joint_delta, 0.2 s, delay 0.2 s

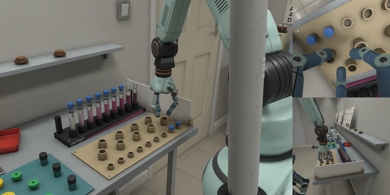R joints 17 26 124 6 23 -58, 367 -117 78, 1 0 -100, 81 59 0, 33, tips 0 -25 146, 21 13 146, -21 12 146. Torso joints 282. Base. Camera -225 615 546, 62 -67 -40, -73 -68 1

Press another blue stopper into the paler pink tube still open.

R532520564556422470501t500500499i500500500m500501500 B500500500
